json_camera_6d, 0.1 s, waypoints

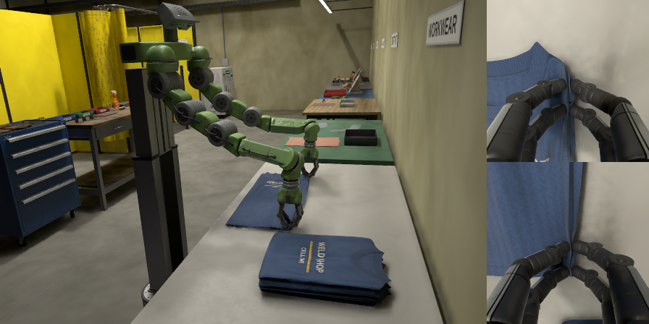R 177 235 1405, 1 96 29, 96 7 -28, 1, tips 18 -4 147, 18 13 147, -18 12 147, -18 -5 146. L 350 64 1960, 1 96 29, 96 7 -27, 2, tips 18 10 147, 18 -9 147, -18 -7 146, -18 9 147. Base. Camera 1448, -5 -96 -28
{"right": {"position": [0.177, 0.235, 1.405], "rotation": [0.283, -0.279, 0.918, 0.959, 0.067, -0.275], "gripper": 0.001, "thumb": [0.018, -0.004, 0.147], "index": [0.018, 0.013, 0.147], "middle": [-0.018, 0.012, 0.147], "ring": [-0.018, -0.005, 0.146]}, "left": {"position": [0.350, 0.064, 1.960], "rotation": [0.281, -0.277, 0.919, 0.960, 0.069, -0.272], "gripper": 0.002, "thumb": [0.018, 0.010, 0.147], "index": [0.018, -0.009, 0.147], "middle": [-0.018, -0.007, 0.146], "ring": [-0.018, 0.009, 0.147]}, "base": [0.000, 0.000, 0.000]}

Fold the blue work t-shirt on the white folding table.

{"right": {"position": [0.184, 0.236, 1.402], "rotation": [0.283, -0.278, 0.918, 0.959, 0.068, -0.275], "gripper": 0.000, "thumb": [0.018, 0.022, 0.130], "index": [0.018, -0.024, 0.125], "middle": [-0.018, -0.026, 0.124], "ring": [-0.018, 0.028, 0.124]}, "left": {"position": [0.356, 0.066, 1.960], "rotation": [0.281, -0.278, 0.919, 0.960, 0.071, -0.272], "gripper": 0.000, "thumb": [0.018, -0.016, 0.132], "index": [0.018, 0.027, 0.124], "middle": [-0.018, 0.027, 0.123], "ring": [-0.018, -0.026, 0.124]}, "base": [0.000, 0.000, 0.000]}
